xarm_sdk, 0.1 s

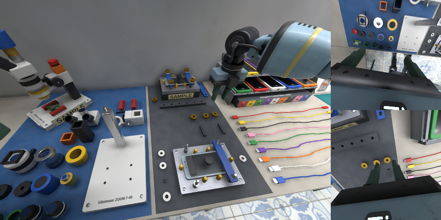R 615 -235 89, 0 1 -100, 11 -99 -1, 34. L 335 300 265, 1 1 -100, 0 -100 -1, 110. Base. Camera 223 -2 412, 71 -2 -71, -3 -100 0
right.set_servo_cartesian([614.9, -234.6, 88.9, -179.3, -0.2, 6.4])
right.set_gripper_position(262)
left.set_servo_cartesian([334.5, 299.6, 264.7, -179.5, -0.6, 0.1])
left.set_gripper_position(850)
base.move(0.0, 0.0, 0.0)

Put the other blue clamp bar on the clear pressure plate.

right.set_servo_cartesian([658.5, -240.8, 77.5, -179.6, -0.6, 6.4])
left.set_servo_cartesian([334.5, 299.9, 264.3, -179.6, -0.5, 0.1])
